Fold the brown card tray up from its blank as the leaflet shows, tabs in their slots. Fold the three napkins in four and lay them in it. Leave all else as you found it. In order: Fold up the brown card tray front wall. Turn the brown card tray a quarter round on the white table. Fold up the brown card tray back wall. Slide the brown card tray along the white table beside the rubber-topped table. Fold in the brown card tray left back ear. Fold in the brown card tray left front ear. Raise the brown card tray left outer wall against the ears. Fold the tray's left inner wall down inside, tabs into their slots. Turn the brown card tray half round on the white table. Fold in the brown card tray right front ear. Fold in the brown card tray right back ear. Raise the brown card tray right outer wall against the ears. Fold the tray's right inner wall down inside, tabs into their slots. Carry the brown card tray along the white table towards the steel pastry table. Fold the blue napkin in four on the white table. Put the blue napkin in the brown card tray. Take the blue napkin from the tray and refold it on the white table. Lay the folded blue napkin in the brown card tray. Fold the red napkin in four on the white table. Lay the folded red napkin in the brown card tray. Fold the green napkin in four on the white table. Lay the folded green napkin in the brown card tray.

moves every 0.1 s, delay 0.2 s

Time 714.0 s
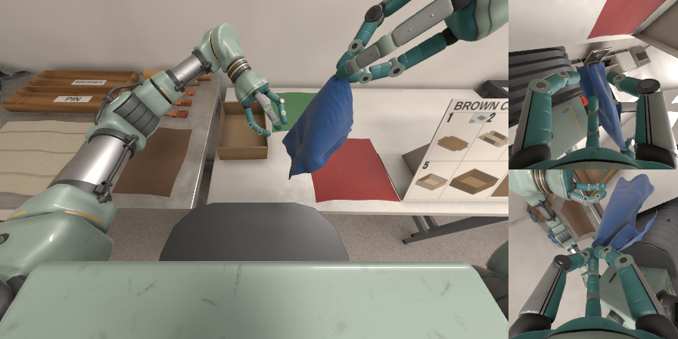C557 R533527309434574515523539411000t500494648i508504649m493505649e629514274 L515578335558556440572500570046t500531647i527485646m473484647e430561324 E500557

hold
hold
hold
hold
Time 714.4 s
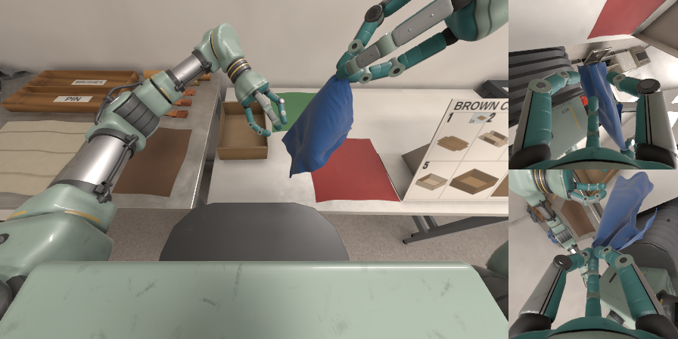C557 R533527309434574515523539411000t500494648i508504649m493505649e629514274 L515578335558556440572500570046t500531647i527485646m473484647e430561324 E500557

hold
hold
hold
hold
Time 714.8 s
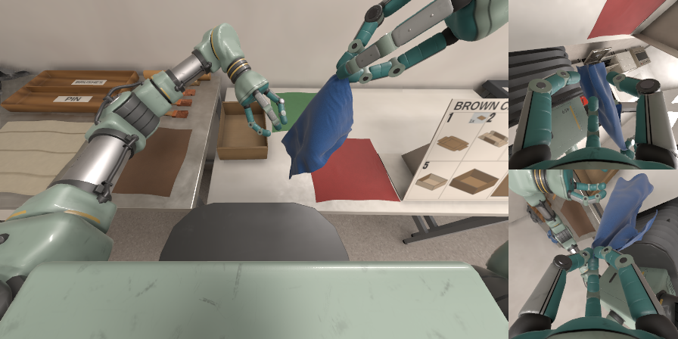C557 R533527309434574515523539411000t500494648i508504649m493505649e629514274 L515578335558556440572500570046t500531647i527485646m473484647e430561324 E500557

L504503496
L508507494
L512510491
L512510490
L512510489
L511509489
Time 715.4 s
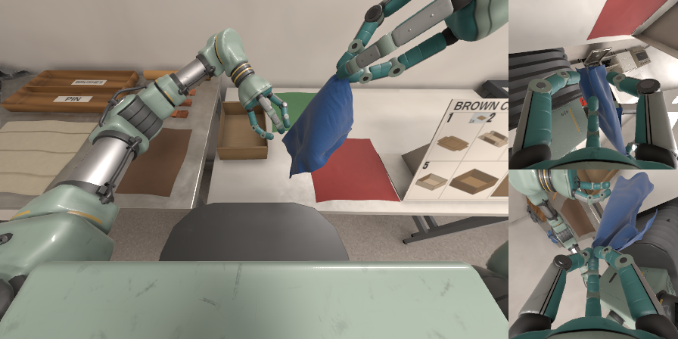C557 R533527309434574515523539411000t500494648i508504649m493505649e629514274 L517580334558556440572500570046t500531647i527485646m473484647e431563324 E500557

L511509488
L510509489500501500500e508512498
L507506491
hold
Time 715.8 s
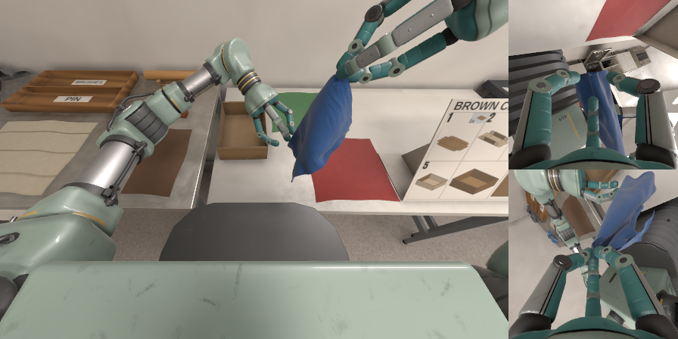C557 R533527309434574515523539411000t500494648i508504649m493505649e629514274 L521584330558556440572500570046t500531647i527485646m473484647e433567323 E500557

hold
hold
hold
hold
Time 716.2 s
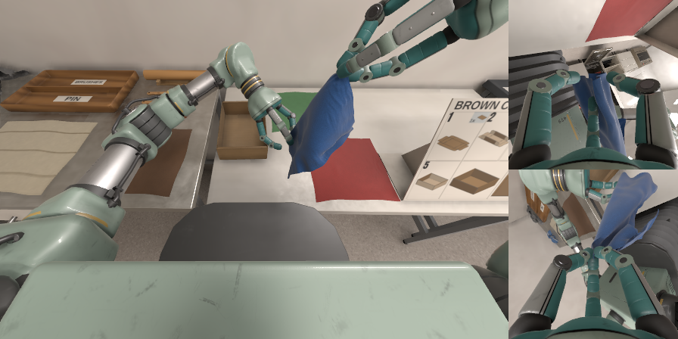C557 R533526309434574515523539411000t500494648i508504649m493505649e629514274 L523585329557556440572500569046t500531647i527485646m473484647e434569323 E500557

hold
hold
hold
hold
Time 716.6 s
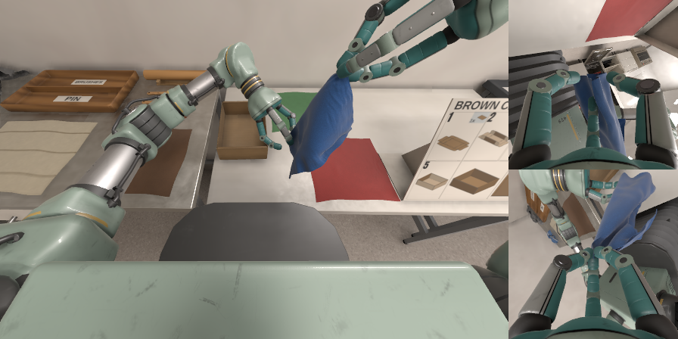C557 R533526309434574515523539411000t500494648i508504649m493505649e629514274 L523585329557556440572500569046t500531647i527485646m473484647e435569323 E500557

hold
hold
hold
hold
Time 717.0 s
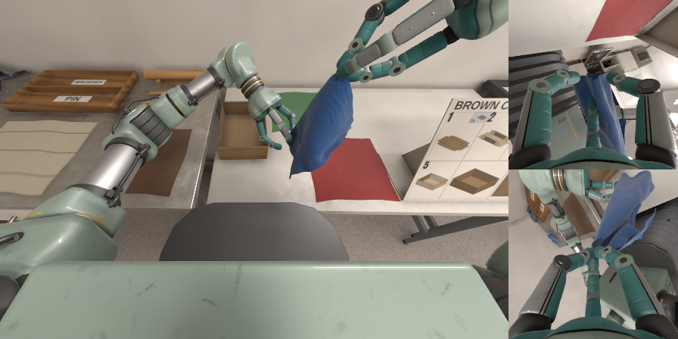C557 R533526309434574515523539411000t500494648i508504649m493505649e629514274 L523585329557556440572500569046t500531647i527485646m473484647e435569323 E500557

hold
hold
hold
hold
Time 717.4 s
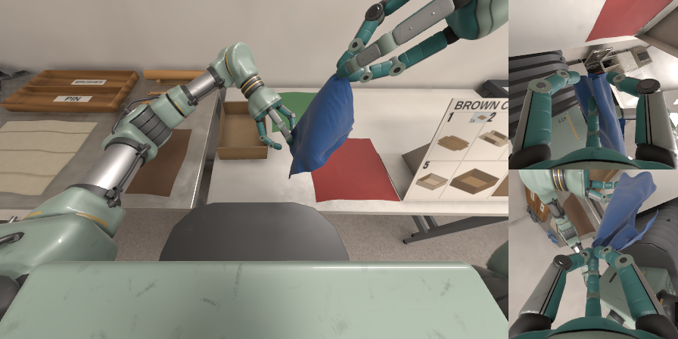C557 R533526309434574515523539411000t500494648i508504649m493505649e629514274 L523585329557556440572500569046t500531647i527485646m473484647e435569323 E500557

hold
hold
hold
L501499498t500495500i496502500m504503500
L502500498501499500500
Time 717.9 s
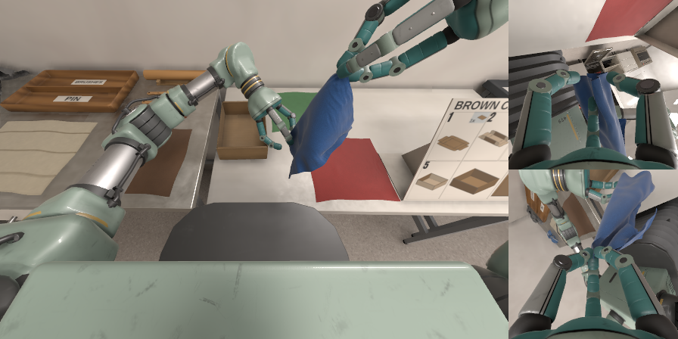C557 R533526309434574515523539411000t500494648i508504649m493505649e629514274 L523585329557556440572500569046t500531647i527485646m473484647e435569323 E500557

L503500498t500495500m504503500
Lt500499500i499500500m502501500
L500499498t500495498i494503498m506503498
Lt500490497i488507496m512507495
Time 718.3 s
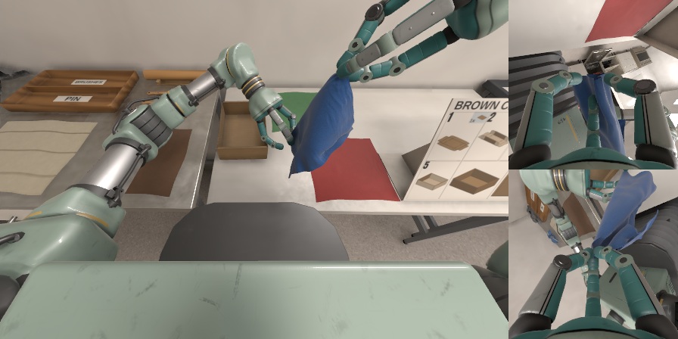C557 R533526309434574515523539411000t500494648i508504649m493505649e629514274 L524585329558556441572500570037t500526647i524486646m477487647e435569323 E500557

Lt500487495i484509493m516509492
Li489507495m512507495
Lt500497499i497502499m504502499
Lt500502502i503498503m497498503
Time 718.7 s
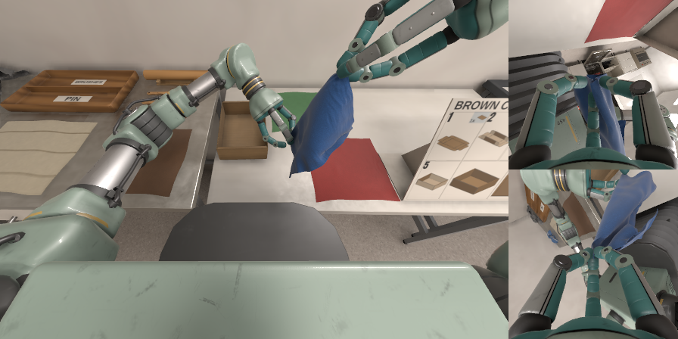C557 R533526309434574515523539411000t500494648i508504649m493505649e629514274 L524585328558556441572500570015t500517644i514492643m487493642e435569323 E500557

Lt500503503i505497504m495497504
Lt500501501i502499502m497498502
Lt500495499i495503498m505503498
Lt500491497i490506495m510506495
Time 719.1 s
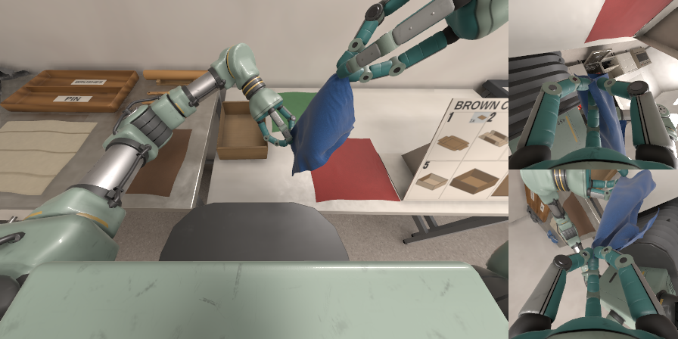C557 R533526309434574515523539411000t500494648i508504649m493505649e629514274 L524585328558556441572500570011t500515644i512493643m489494643e435569323 E500557

Lt500492497
Lt500494498i493504497m507504497
Lt500494498
Lt500493497i494504497m507504496
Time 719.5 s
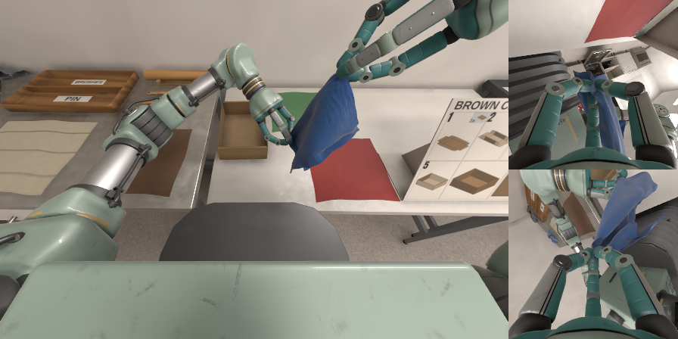C557 R533526309434574515523539411000t500493648i508504649m493505649e629514274 L524585328558556441572500570001t500511643i507496641m494496641e435569323 E500557

Lt500492497i493504497m507505496
Lm508505496
hold
Lt500491496i492505495m509506495
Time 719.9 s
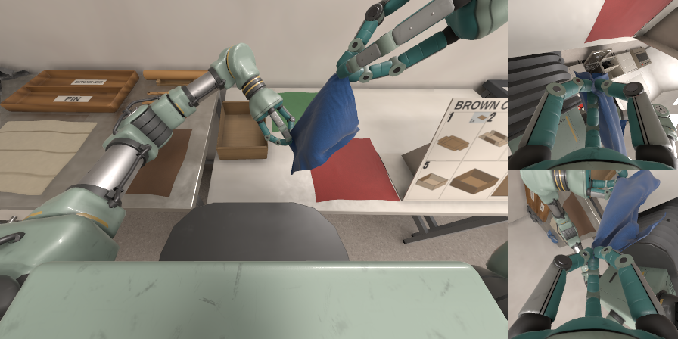C557 R533526309434574515523539411000t500493648i508504649m493505649e629514274 L524585328558556441572500570001t500510644i506496642m494496642e435569323 E500557

hold
hold
hold
Lt500491495
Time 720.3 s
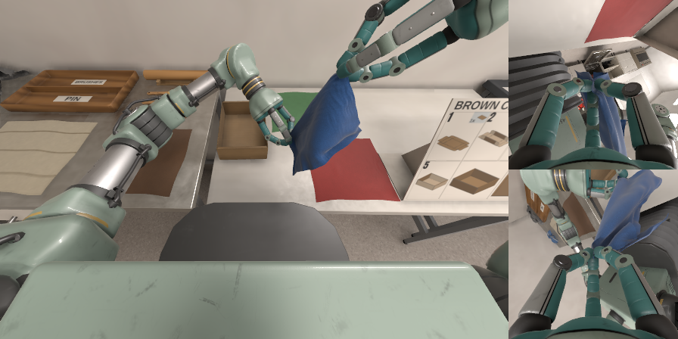C557 R533526309434574515523539411000t500493648i508504649m493505649e629514274 L524585328558556441572500570001t500510645i506496643m494495643e435569323 E500557

Lm509507494
hold
hold
hold
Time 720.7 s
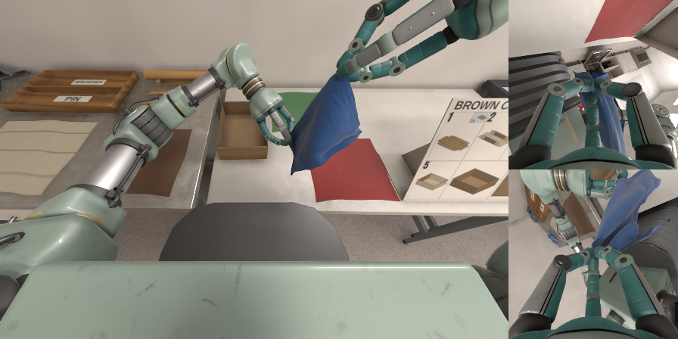C557 R533526309434574515523539411000t500493648i508504649m493505649e629514274 L524585328558556441572500570001t500510645i506496643m494495643e435569323 E500557

hold
hold
hold
hold
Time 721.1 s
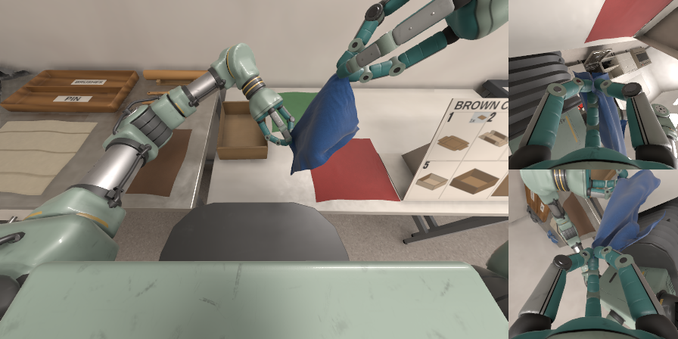C557 R533526309434574515523539411000t500493648i508504649m493505649e629514274 L524585328558556441572500570001t500510645i506496643m494495643e435569323 E500557

hold
hold
R493502496498504499500e497494501 L494497506505504501500
R486506494495508498500e494488503 L488496513510507502500
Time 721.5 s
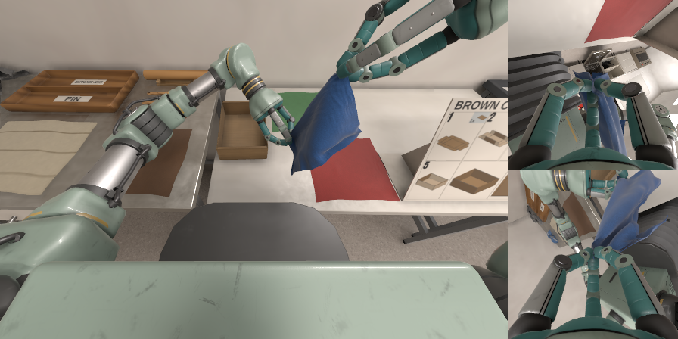C557 R533526309434574515523539411000t500493648i508504649m493505649e629514274 L524585328558556441572500570001t500510645i506496643m494495643e435569323 E500557

R480510492493511497500 L484495519514510503500
R478512492493512497500 L482495520516511503500
R477513491493512497500 L482494521516512503500
R478514491493512498500 L482493522516512503500
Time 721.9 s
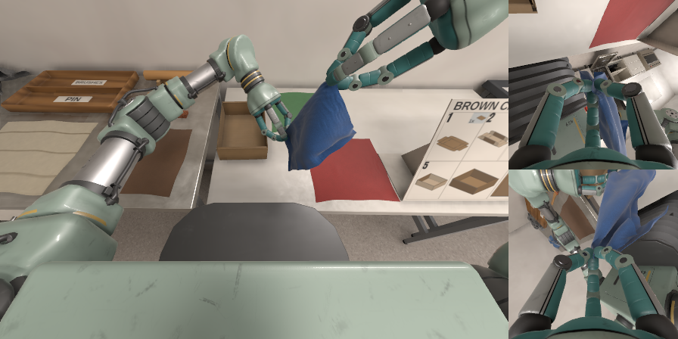C557 R529529307437576516516534407000t500493648i508504649m493505649e627511274 L521585333552563443577494564001t500510645i506496643m494495643e435564324 E500557

R478514491493512498500 L483492522516512503500
R478515491492512498500 L483491522517511503500
R478516492492512497500 L483489521517512503500
R477518492492512497500 L483489520517511503500
